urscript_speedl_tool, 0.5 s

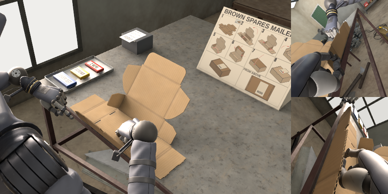R -32 833 816, 20 93 30, -64 -11 76, 0, tips 32 78 94, 29 110 121, 5 40 64, -10 38 58, -22 38 54. L -306 834 963, 46 89 -7, -79 44 43, 0, tips 32 -78 95, 28 -110 121, 6 -40 64, -10 -37 59, -22 -38 54. Base. Camera 1565, 1 61 79, 100 -1 0

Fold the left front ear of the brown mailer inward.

speedl(in_tool([0.000, 0.000, 0.000, 0.00, 0.00, 0.00]), a=5) # right
rq_move(255) # right
set_thumb([0.000, 0.000, 0.000]) # right
set_index([0.000, 0.000, 0.000]) # right
set_middle([0.000, 0.000, 0.000]) # right
set_ring([0.000, 0.000, 0.000]) # right
set_little([0.000, 0.000, 0.000]) # right
speedl(in_tool([-0.090, -0.059, 0.028, 0.00, 0.07, 0.02]), a=5) # left
rq_move(255) # left
set_thumb([0.000, 0.000, 0.000]) # left
set_index([0.000, 0.000, 0.000]) # left
set_middle([0.000, 0.000, 0.000]) # left
set_ring([0.000, 0.000, 0.000]) # left
set_little([0.000, 0.000, 0.000]) # left
set_base([0.000, 0.000, 0.000])
